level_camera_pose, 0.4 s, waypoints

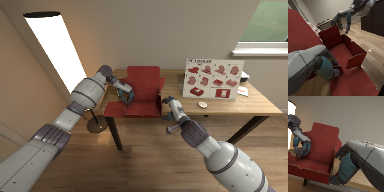R 125 525 442, -33 77 54, 11 -54 84, 74, tips 21 11 153, 30 106 155, 6 105 155. L -121 582 565, 8 98 -18, -100 8 -2, 0, tips 22 -48 152, 31 -65 154, 6 -66 154. Base. Head 0 43. Camera 1411, 0 68 73, 100 0 0
R531631361467577554511446584074t500500500i500500500m500500500 L470646391508598482400508498000t500500500i500500500m500500500 B500500500 E500500

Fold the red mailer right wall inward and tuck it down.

R531634372470570565515436575073t500503500i500501499m500499500 L470647391508598480400507498000t502478491i498514493m501510496 B500500501
